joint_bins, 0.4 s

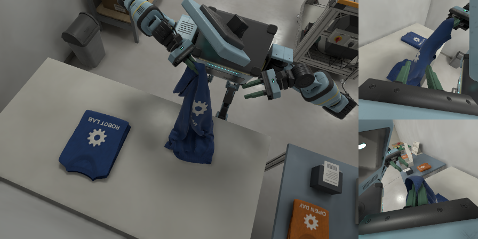R joints 21 122 48 129 -14 26 -30, 372 -92 461, 32 89 -32, 94 -34 0, 3. L joints 135 64 -54 132 -64 59 17, 368 123 424, 37 -80 -47, -90 -43 1, 39. Torso joints 364. Base. Camera 923 11 1159, -41 -12 -91, -36 93 4

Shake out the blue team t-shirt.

128 128 128 128 128 128 128 0 123 137 135 115 142 137 106 116 128 128 128 128
